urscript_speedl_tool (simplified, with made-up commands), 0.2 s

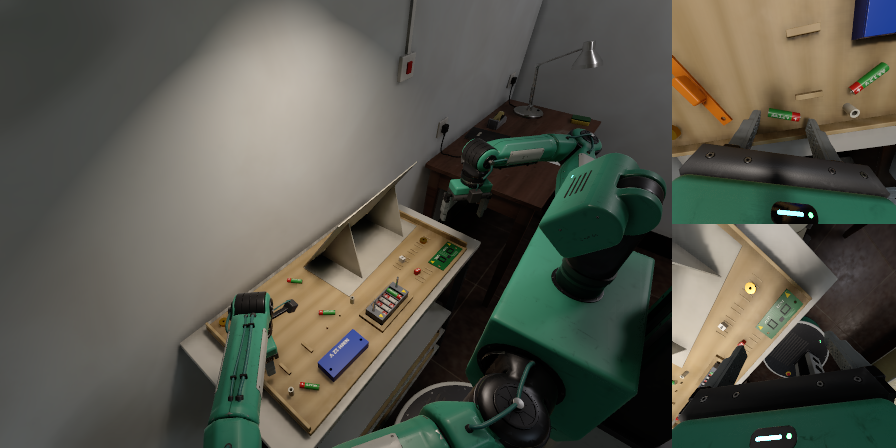R 384 686 839, -1 100 0, 99 1 15, 110. L -184 829 445, 0 100 0, 47 0 -88, 64. Camera 882, -1 65 76, 100 1 0

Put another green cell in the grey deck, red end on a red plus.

right: speedl(in_tool([0.000, 0.000, 0.000, 0.00, 0.00, 0.00]), a=5)
right: rq_move(0)
left: speedl(in_tool([0.002, -0.003, 0.072, 0.00, 0.00, 0.03]), a=5)
left: rq_move(106)
